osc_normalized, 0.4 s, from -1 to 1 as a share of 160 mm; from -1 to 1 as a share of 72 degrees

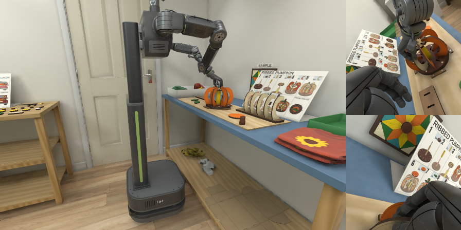R 522 -18 934, 7 -3 -100, 88 -47 8, 0, tips 13 33 104, 20 45 106, 5 46 105, -9 36 47, -18 35 42. L 489 218 1061, 0 0 -100, -34 94 0, 18, tips 13 -24 104, 20 -55 106, 6 -54 105, -8 -34 55, -18 -33 50. Base. Camera -157 -1122 1088, 26 92 -28, 96 -28 -1

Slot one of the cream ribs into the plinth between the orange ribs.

[-0.009, -0.034, -0.020, 0.032, -0.014, 0.000, 1.00, -0.034, -0.193, 0.131, 0.028, 0.113, 0.064, 0.008, 0.096, 0.058, 0.000, 0.000, 0.000, 0.000, 0.000, 0.000, 0.000, 0.000, 0.000, 0.000, 0.000, 0.000, 0.54, 0.000, 0.000, 0.000, 0.000, 0.000, 0.000, 0.000, 0.000, 0.000, 0.000, 0.000, 0.000, 0.000, 0.000, 0.000, 0.000, 0.000, 0.000]
